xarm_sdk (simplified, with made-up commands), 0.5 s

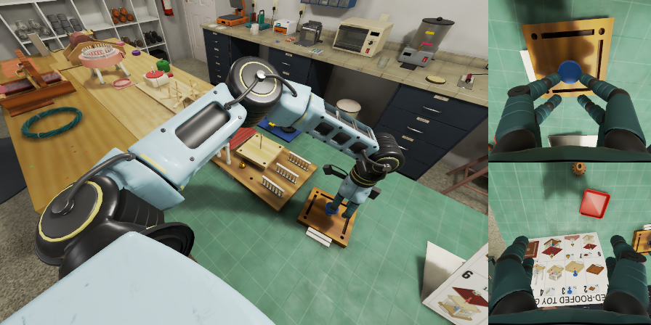R 380 -371 319, 0 0 -100, 0 100 0, 112, tips 19 -66 131, 19 66 131, -19 66 131, -19 -66 131. L 515 35 89, 0 0 -100, 100 9 0, 25, tips 18 21 131, 19 -20 131, -19 -20 131, -19 20 131. Base. Camera 112 52 591, 49 46 -74, 68 -73 0
right.set_servo_cartesian([380.0, -370.8, 319.3, 180.0, -0.1, 180.0])
right.set_gripper_position(850)
right.move_thumb(18.6, -65.9, 131.1)
right.move_index(18.6, 65.7, 131.2)
right.move_middle(-18.6, 65.7, 131.2)
right.move_ring(-18.6, -65.8, 131.2)
left.set_servo_cartesian([515.0, 35.0, 88.8, 179.9, 0.1, 95.0])
left.set_gripper_position(187)
left.move_thumb(18.5, 20.8, 130.9)
left.move_index(18.6, -20.0, 130.7)
left.move_middle(-18.6, -20.4, 130.9)
left.move_ring(-18.6, 20.3, 131.0)
base.move(0.0, 0.0, 0.0)

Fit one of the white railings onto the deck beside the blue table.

right.set_servo_cartesian([379.9, -370.3, 319.4, 180.0, -0.1, 180.0])
right.move_thumb(18.6, -65.8, 131.2)
right.move_ring(-18.6, -65.7, 131.2)
left.set_servo_cartesian([529.3, 143.7, 105.9, 180.2, -0.2, 92.4])
left.set_gripper_position(196)
left.move_thumb(18.4, 21.4, 130.9)
left.move_index(18.6, -20.9, 130.6)
left.move_middle(-18.6, -21.3, 130.8)
left.move_ring(-18.6, 21.2, 130.9)
base.move(-0.2, 0.1, 0.0)
